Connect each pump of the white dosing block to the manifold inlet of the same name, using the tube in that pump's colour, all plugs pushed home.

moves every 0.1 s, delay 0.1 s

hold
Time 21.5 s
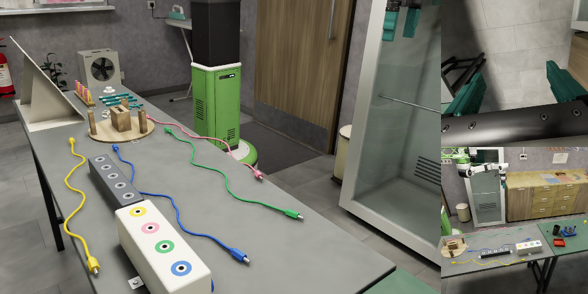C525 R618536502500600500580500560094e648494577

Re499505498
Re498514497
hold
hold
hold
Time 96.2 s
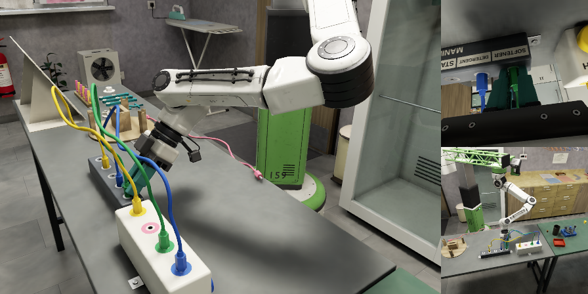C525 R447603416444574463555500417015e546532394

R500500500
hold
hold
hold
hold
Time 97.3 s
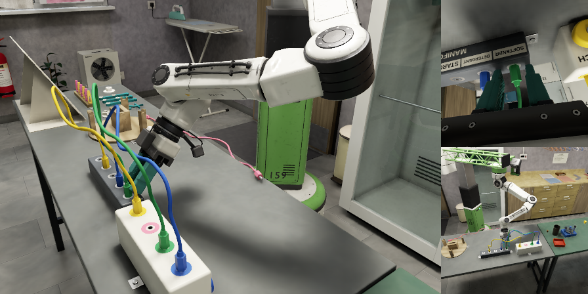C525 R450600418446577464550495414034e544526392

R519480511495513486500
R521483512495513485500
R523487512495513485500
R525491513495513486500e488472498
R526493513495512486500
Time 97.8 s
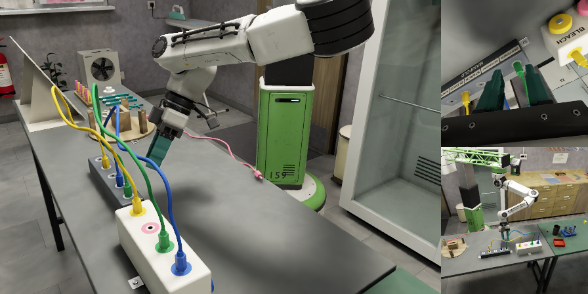C525 R460590424459585468525476406034e539509389

R526495513495512486500
R526496513495513485500
R527497513495513485500
R526497513495513486500e480484503
R527498514495513486500
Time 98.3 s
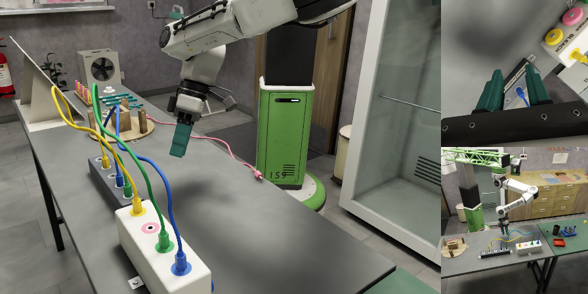C525 R474588431475591467495465407034e532498389

R527499513495513486500
R527500513495512486500
R526500513495512486500
R526501513495513485500e473498510
R526502513495513485500e471501511
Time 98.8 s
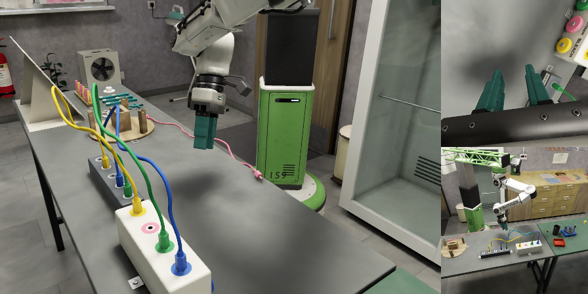C525 R489587438490592462464461415034e521494392

R527503514494513486500e470507513
R527504514495513486500e471510514
R526505513495513486500
R526506513495512486500
R526506513495512486500
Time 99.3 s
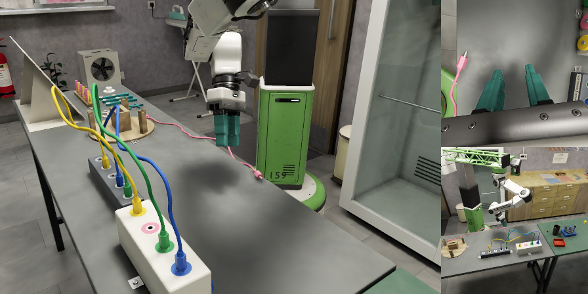C525 R503589445503589454435467432034e506497399

R525509513495513485500
R525511513495513485500
R524514512495513486500e474530528
R521517510494512486500e476531530
R517519509494512486500
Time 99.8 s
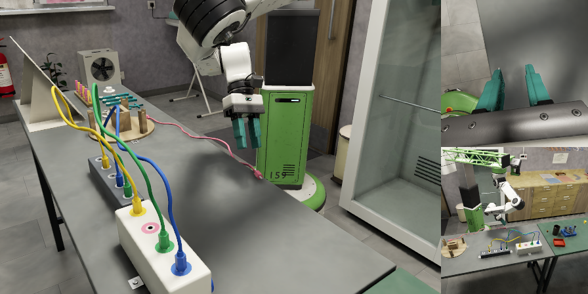C525 R517594451513582444414481452034e492511412

R512519506495513486500
R507516503496512487500
R502511502497509490500
R500507501498506493500
R500503500
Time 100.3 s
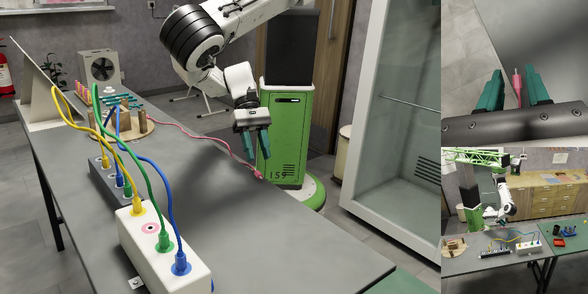C525 R522603454518572433404500473034e484524425

hold
R500500501500500500500
hold
R500501500
R501506500500501500500
